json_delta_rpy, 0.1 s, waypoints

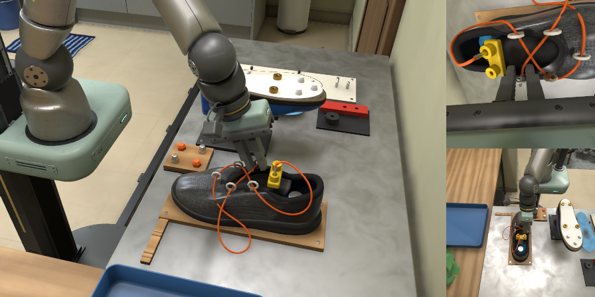R 528 -118 119, 37 0 -93, -93 1 -37, 14. Camera 603 -713 649, -17 75 -64, 97 24 1

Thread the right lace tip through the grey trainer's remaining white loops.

{"arm": {"position": {"x": -6.5, "y": 7.8, "z": 15.9}, "rotation": {"roll": 0.1, "pitch": 0.0, "yaw": 0.1}, "grip": 0.23}}
